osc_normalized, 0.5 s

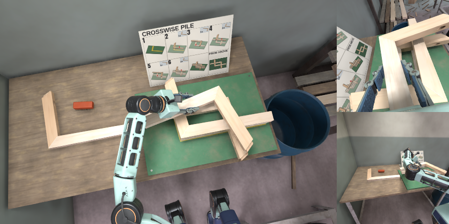R 617 -57 158, 6 -74 -67, -100 -10 1, 50. Base. Camera 343 104 1061, 28 -6 -96, -26 -97 -2

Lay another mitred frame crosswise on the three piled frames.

[0.003, -0.316, -0.084, 0.004, 0.009, -0.247, 0.42, 0.000, 0.000, 0.000]
